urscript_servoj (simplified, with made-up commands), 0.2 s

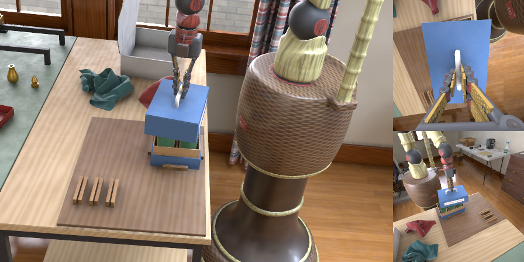R joints -6 -4 36 109 1 38 -55, 465 48 1008, 1 1 -100, -87 49 0, 11. Torso joints 261. Camera 928 1211 1729, -34 -75 -57, -93 35 11
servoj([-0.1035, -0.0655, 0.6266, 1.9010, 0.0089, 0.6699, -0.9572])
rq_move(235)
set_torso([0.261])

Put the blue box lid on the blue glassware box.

servoj([-0.0595, -0.0862, 0.6420, 1.9347, -0.0035, 0.6400, -1.1224])
rq_move(240)
